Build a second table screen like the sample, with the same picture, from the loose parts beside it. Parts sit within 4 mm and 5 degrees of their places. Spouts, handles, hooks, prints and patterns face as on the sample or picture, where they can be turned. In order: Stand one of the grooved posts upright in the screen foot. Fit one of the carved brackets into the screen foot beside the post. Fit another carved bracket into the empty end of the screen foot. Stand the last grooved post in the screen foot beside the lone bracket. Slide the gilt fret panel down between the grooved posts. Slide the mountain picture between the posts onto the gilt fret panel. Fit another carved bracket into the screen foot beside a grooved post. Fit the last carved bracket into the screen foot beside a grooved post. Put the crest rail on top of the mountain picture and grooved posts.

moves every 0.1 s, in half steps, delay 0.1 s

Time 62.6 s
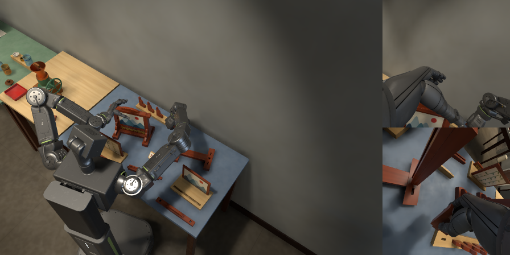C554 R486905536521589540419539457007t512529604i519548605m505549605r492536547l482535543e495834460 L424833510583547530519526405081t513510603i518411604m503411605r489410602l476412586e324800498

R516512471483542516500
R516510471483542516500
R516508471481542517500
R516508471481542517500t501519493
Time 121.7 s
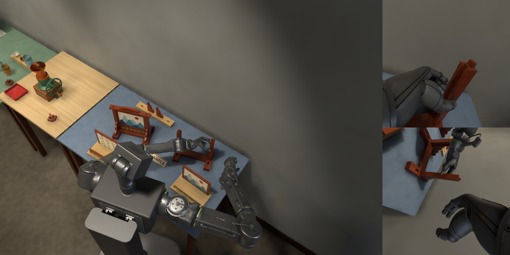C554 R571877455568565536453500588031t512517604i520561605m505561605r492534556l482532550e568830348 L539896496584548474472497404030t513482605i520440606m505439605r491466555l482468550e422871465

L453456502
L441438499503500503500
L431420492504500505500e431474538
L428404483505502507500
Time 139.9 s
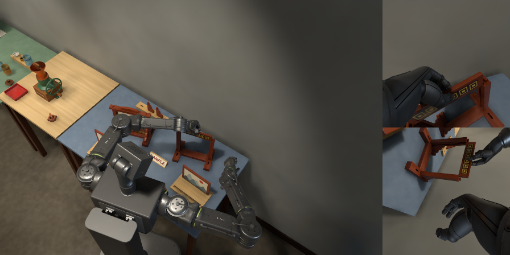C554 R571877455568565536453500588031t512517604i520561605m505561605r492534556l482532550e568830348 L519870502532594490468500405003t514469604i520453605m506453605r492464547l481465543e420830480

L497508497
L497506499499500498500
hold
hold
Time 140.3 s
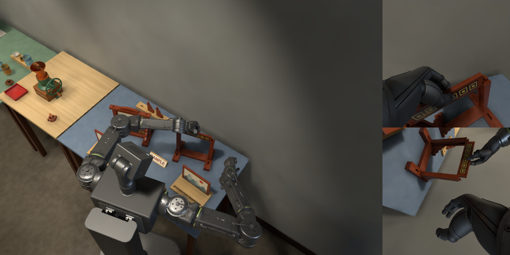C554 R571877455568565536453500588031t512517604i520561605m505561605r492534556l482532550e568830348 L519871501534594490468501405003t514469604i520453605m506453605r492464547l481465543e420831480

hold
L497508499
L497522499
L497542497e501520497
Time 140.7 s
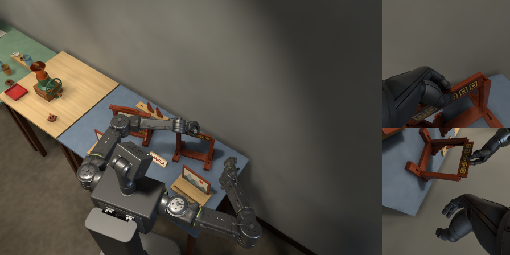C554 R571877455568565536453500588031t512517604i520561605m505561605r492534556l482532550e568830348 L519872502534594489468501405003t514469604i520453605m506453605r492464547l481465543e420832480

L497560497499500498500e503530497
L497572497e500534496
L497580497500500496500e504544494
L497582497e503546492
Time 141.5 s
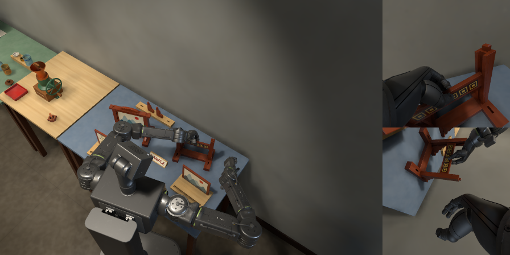C554 R571877455568565536453500588031t512517604i520561605m505561605r492534556l482532550e568830348 L519897501536593489468501405003t514469604i520453605m506453605r492464547l481465543e421845478

L497582497500500496500
L497580497
L497572497
L498560496
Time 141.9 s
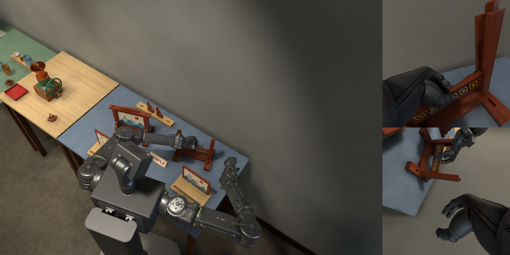C554 R571877455568565536453500588031t512517604i520561605m505561605r492534556l482532550e568830348 L519911501537592489468501405003t514469604i520453605m506453605r492464547l481465543e422854475

L499544498e513520486
L499528498
L499516498
hold
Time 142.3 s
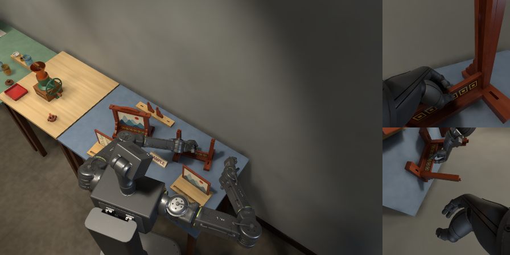C554 R571877455568565536453500588031t512517604i520561605m505561605r492534556l482532550e568830348 L519919501538592489468501405003t514469604i520453605m506453605r492464547l481465543e423856473

hold
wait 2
Lt502479491i498512495m499511495
Lt499500500i500501500m500501500
L497500497t500501500i500499500m500499500
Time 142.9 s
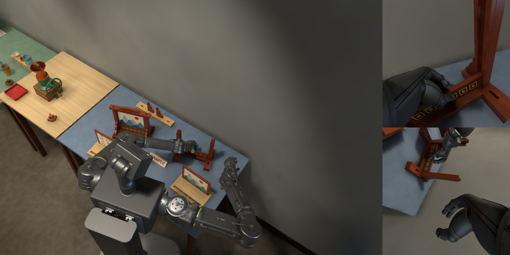C554 R571877455568565536453500588031t512517604i520561605m505561605r492534556l482532550e568830348 L519919501538592489468501405004t514469604i521452605m506453605r492464547l481465543e423856473

Lt500501500i499498500m499498500
Lt500501499i499498499m500498499
Lt500502500i500498500m500498500
L497498499t499509500i500491500m500491500r500501503l500501503
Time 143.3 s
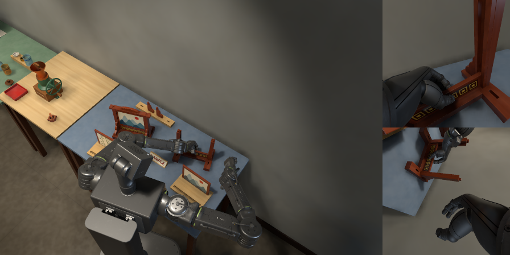C554 R571877455568565536453500588031t512517604i520561605m505561605r492534556l482532550e568830348 L519919501537592489468501405009t514472604i520450605m506450605r492464547l481465543e423857473

Lt499510500i500489500m499490500
Lt499508500i500492500r500502506l501502505
Li500497500l500501502
Lr500500503l501502503
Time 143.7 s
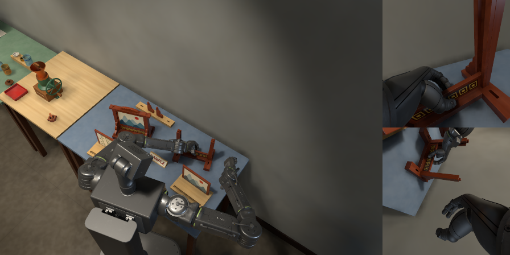C554 R571877455568565536453500588031t512517604i520561605m505561605r492534556l482532550e568830348 L519919501537592489468501405028t513481604i520440605m505440605r492466551l482466547e423857473

Lr500500502
Lr500500502l501501502
hold
L497496499
Ll500499501
hold
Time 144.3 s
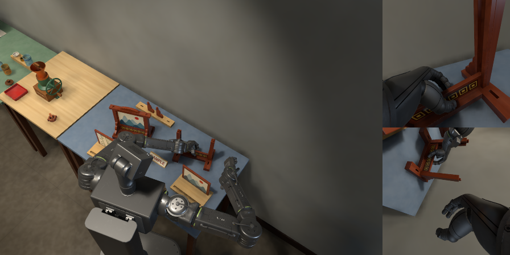C554 R571877455568565536453500588031t512517604i520561605m505561605r492534556l482532550e568830348 L519919501537592489468501405029t513482604i520440605m505440605r492466555l482468549e423857473

L497496499
L497490497
L495480498
L492466492
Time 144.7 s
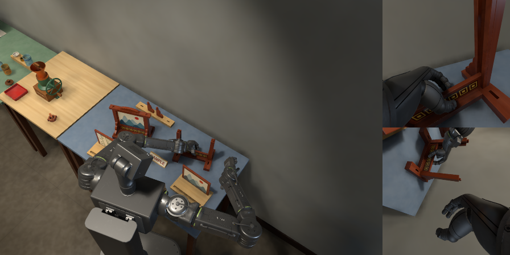C554 R571877455568565536453500588031t512517604i520561605m505561605r492534556l482532550e568830348 L519918501538592489468501405029t513482604i520440605m505440605r492466555l482467550e423856473

L491452480500504500500
L492442460500508500500
L493436438498512501500e480466519
L495436415498516501500e484466518
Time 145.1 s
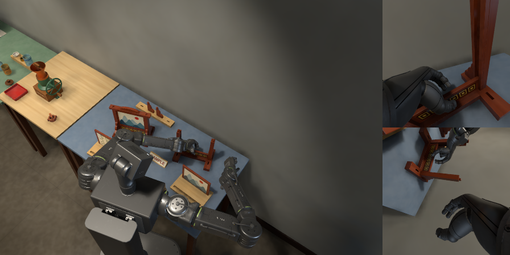C554 R571877455568565536453500588031t512517604i520561605m505561605r492534556l482532550e568830348 L519910497537592488466502406029t513482604i520440605m505440605r492466555l482467550e419852476

L496434399498518501500e487468514
L496436389498520501500e494470511
L495436387498522501500
L496436384500522500500
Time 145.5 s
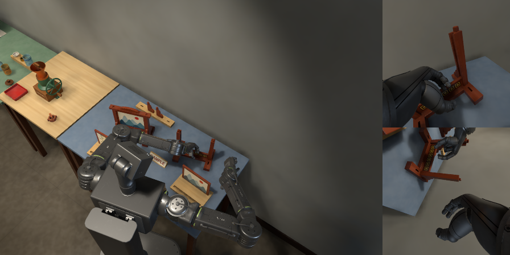C554 R571877455568565536453500588031t512517604i520561605m505561605r492534556l482532550e568830348 L518900480536592484457501410029t513482604i520440605m505440605r492466555l482467550e417847478

L496436384498522501500
L498442388498522501500e518472501
L497454397498520501500
L498472414500518500500
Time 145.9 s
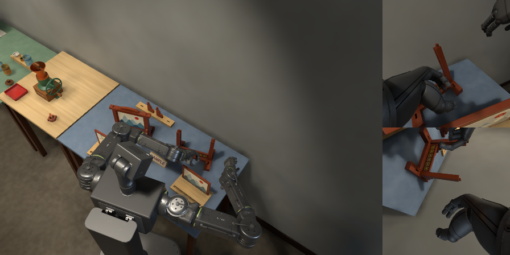C554 R571877455568565536453500588031t512517604i520561605m505561605r492534556l482532550e568830348 L518889462533592479446501416029t513482604i520440605m505440605r492466555l482467550e420843479

L499490435500512500500
L502504458498508501500
L501512478
L500512489
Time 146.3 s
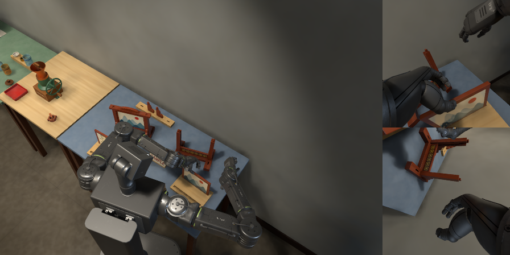C554 R571877455568565536453500588031t512517604i520561605m505561605r492534556l482532550e568830348 L518888451531592477440500420029t513482604i520440605m505440605r492466555l482467550e422843478

hold
hold
L497500499
hold
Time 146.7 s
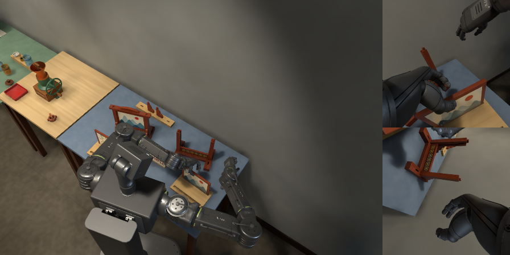C554 R571877455568565536453500588031t512517604i520561605m505561605r492534556l482532550e568830348 L518889450531592476440500420029t513482604i520440605m505440605r492466555l482467550e422844477

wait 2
L499506498
L500516496
L502530495
L501538493e506518493
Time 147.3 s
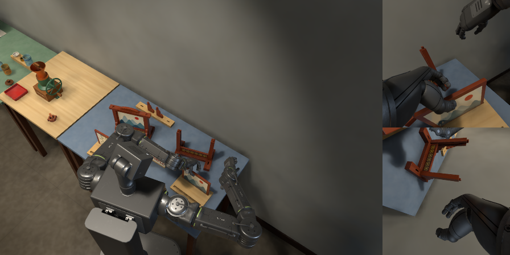C554 R571877455568565536453500588031t512517604i520561605m505561605r492534556l482532550e568830348 L518892450531592476440500420029t513482604i520440605m505440605r492466555l482467550e423846477

L500534496
L500524496
L499514498
hold
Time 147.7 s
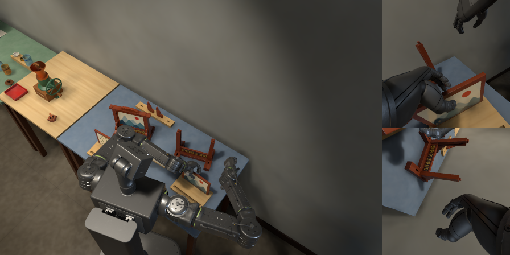C554 R571877455568565536453500588031t512517604i520561605m505561605r492534556l482532550e568830348 L519897450531592476440500420029t513482604i520440605m505440605r492466555l482467550e423848476

hold
hold
Lt500498500i500503500m500502500
Lt500496500i500505500m500504500
Li500505500
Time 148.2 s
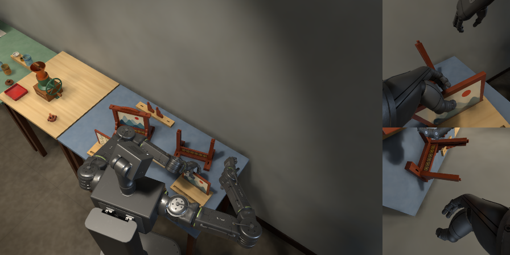C554 R571877455568565536453500588031t512517604i520561605m505561605r492534556l482532550e568830348 L519897450531592476440500420026t513480604i520442605m505441605r492466555l482467550e423848476

Lt500497500i500505500m500504500
Lt500497500i500505500m500504500
Li500505500m500504500
Lt500497500i500505500m500504500
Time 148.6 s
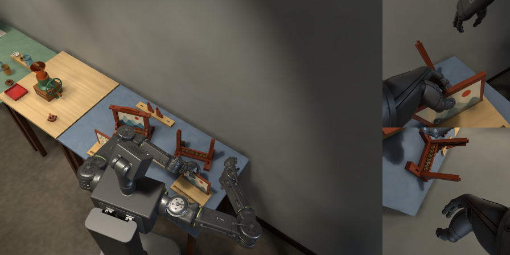C554 R571877455568565536453500588031t512517604i520561605m505561605r492534556l482532550e568830348 L519897450531592476440500420017t513477604i520448605m505446605r492466555l482467550e423848476

Lt500497500i500505500m500504500
Lt500497500i500505500m500504500
Lt500497500i500506500m500504500
Lt500497500i500506499m500504500
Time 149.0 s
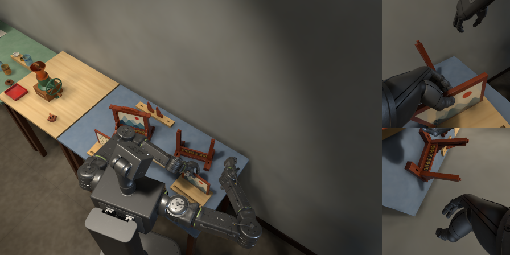C554 R571877455568565536453500588031t512517604i520561605m505561605r492534556l482532550e568830348 L519897450531592476440500420009t513474604i520453606m505451605r492466555l482467550e423848476

Lt500501500i500501499m500504500
Li499500499m500505500
Lm500505500
Lt501490498i499505499m500503499
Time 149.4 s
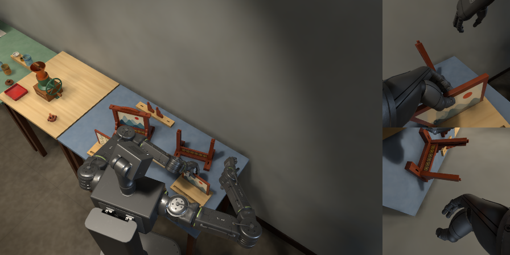C554 R571877455568565536453500588031t512517604i520561605m505561605r492534556l482532550e568830348 L519897450531592476440500420008t513476604i520455605m505455606r492466555l482467550e423848476

Lt503472490i497513495m499509494r500500498l500500498
Lt505460478i495519490m498515488
Lt506459475i494521488m498518486r500500497
L497498497i494523488m498520487l501500498
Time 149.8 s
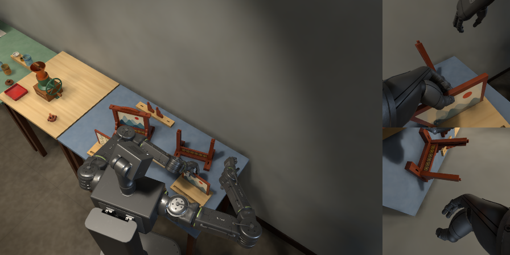C554 R571877455568565536453500588031t512517604i520561605m505561605r492534556l482532550e568830348 L519897450531592476440500420004t513472604i520456605m506455604r492466553l482467548e423848476

L497492497t506460475r500500498
L497484497i494523487r500500498l501500498
L497466499r500500498l500500498
L497450499
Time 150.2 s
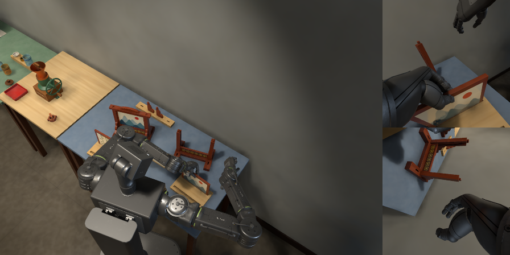C554 R571877455568565536453500588031t512517604i520561605m505561605r492534556l482532550e568830348 L519895449531592476440500420003t513472604i519457606m506456605r492466551l483467546e423847476

L497446499i494522487m498519487r500500498l500500498
L497452499
L496468500
Lr499499499l500499499
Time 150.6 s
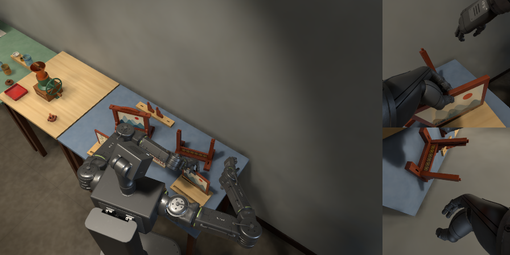C554 R571877455568565536453500588031t512517604i520561605m505561605r492534556l482532550e568830348 L519888449531592477440500420003t512472604i520457605m505456605r492466549l482467544e424844477

hold
L497496499
hold
Lr500499499l500499499
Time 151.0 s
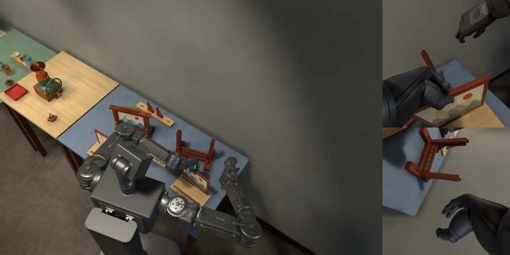C554 R571877455568565536453500588031t512517604i520561605m505561605r492534556l482532550e568830348 L519887450531592476440500420003t512472604i520457605m505456605r491465548l482466544e423843477

hold
L497496499
L497488508499498498500e499488503
L497476519499496498500
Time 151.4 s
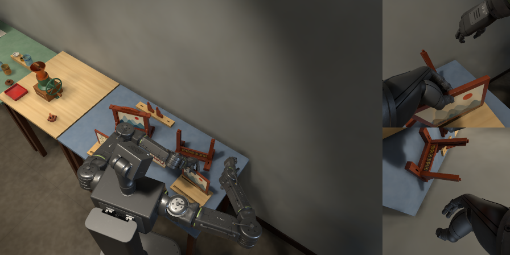C554 R571877455568565536453500588031t512517604i520561605m505561605r492534556l482532550e568830348 L519887450531592476440500420003t512472604i520457605m505456605r491465547l482465543e423843477

L494458537500492500500
L494440553500488500500
L493422570500484500500
L492410584499482498500e484430513
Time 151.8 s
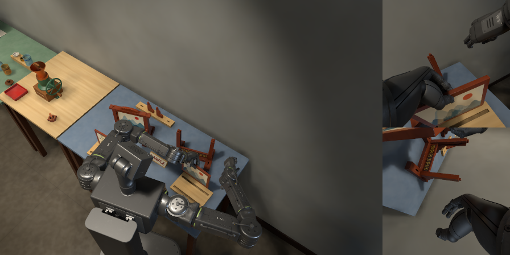C554 R571877455568565536453500588031t512517604i520561605m505561605r492534556l482532550e568830348 L519878458533592478445500417003t512472604i520457605m505456605r491465547l482465543e421838479

L492402593499478498500e482416514
L492396595499478498500e482414508
L492396595498478501500e490426502
L492396595498478501500e490422498
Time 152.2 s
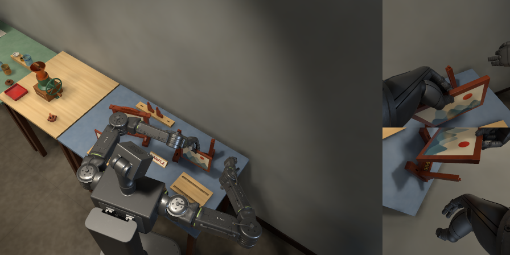C554 R571877455568565536453500588031t512517604i520561605m505561605r492534556l482532550e568830348 L518862474535592481456499410003t512472604i520457605m505456605r491465547l482465543e418824481

L492396595499478498500e493424494
L492398595499478498500e499436492
L493400592499480498500e506446489
L493408586499480498500e511442485
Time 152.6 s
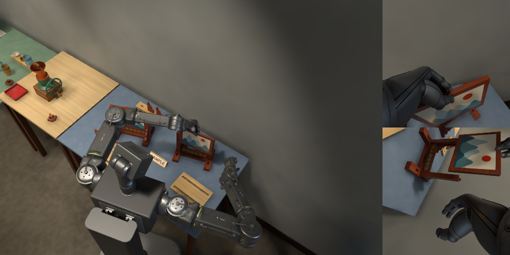C554 R571877455568565536453500588031t512517604i520561605m505561605r492534556l482532550e568830348 L518845491538591485467498406003t512472604i520457605m505456605r491465547l482465543e417813480

L492426573500482500500t508460474i493523486r500499500e513450484
L494448557500486500500e512466486
L494476537
L496498521
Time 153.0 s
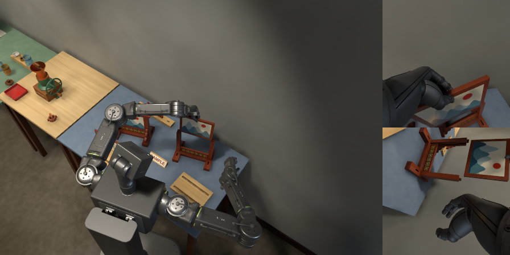C554 R571877455568565536453500588031t512517604i520561605m505561605r492534556l482532550e568830348 L518836502539591487475497403003t512472604i520457605m505456605r492464547l482465543e419806478

L495508509502496499500
L496510502
hold
L497502497
